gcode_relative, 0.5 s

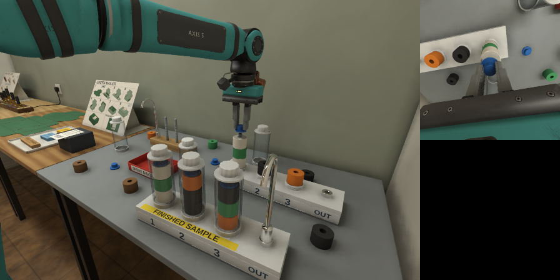R 679 -243 199, 0 0 -100, 11 99 0, 21. Camera 83 -430 396, 83 41 -37, 44 -90 -1

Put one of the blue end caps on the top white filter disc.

G91 G1 X-0.8 Y0.7 Z-16.4 A0.0 B0.0 C0.0 S0.0
